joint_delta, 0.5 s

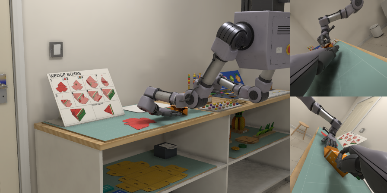R joints 17 3 91 58 -82 -64, 537 -112 838, 14 37 -92, 33 86 40, 0, tips 33 78 95, 26 110 121, 5 40 64, -11 37 59, -27 36 54. L joints 26 1 67 60 -92 -88, 518 98 771, 0 -37 -93, 0 93 -37, 28, tips 56 -104 74, 30 -143 97, 5 -149 106, -20 -142 101, -44 -122 86. Torso joints 453. Base. Camera -944 1649 1297, 72 -67 -17, -68 -73 0

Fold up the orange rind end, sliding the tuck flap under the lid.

R500494496482496499500t500500500i499490504m500500501r500500500l500500500 L487483551484511511504t500500500i499500500m500492491r499495494l500500499
